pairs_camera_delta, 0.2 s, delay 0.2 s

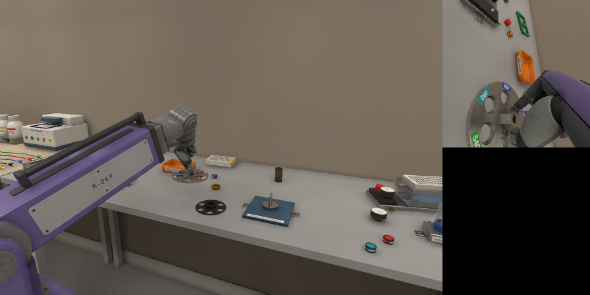R -111 73 923, 32 85 42, -47 -24 85, 4, tips 15 29 122, 16 63 122, 7 33 70, -8 29 64, -17 31 56. Base. Camera 431, 0 -96 -27

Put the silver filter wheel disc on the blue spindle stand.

position x=+44 y=+2 z=-11 rotation rx=-0.2 ry=+17.4 rz=+4.4 grip=-4 thumb thumb_x=+1 thumb_y=+14 thumb_z=-5 index index_x=+2 index_y=-13 index_z=-4 middle middle_x=+0 middle_y=+0 middle_z=+0 ring ring_x=+0 ring_y=+0 ring_z=-1 little little_x=+0 little_y=+0 little_z=+1 | base forward=+0 left=+0 turn_left=+0.0
